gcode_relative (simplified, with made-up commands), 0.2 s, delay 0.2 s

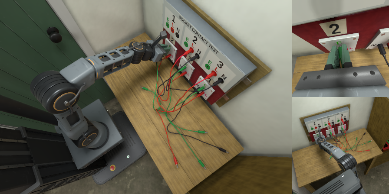R 614 96 950, 87 -3 -50, -3 -100 0, 12. Base. Camera 294 -270 1541, 15 33 -93, 82 -56 -7

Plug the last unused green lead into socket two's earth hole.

G91 G1 X5.8 Y-0.4 Z0.0 A-0.1 B-0.5 C0.0 S0.4
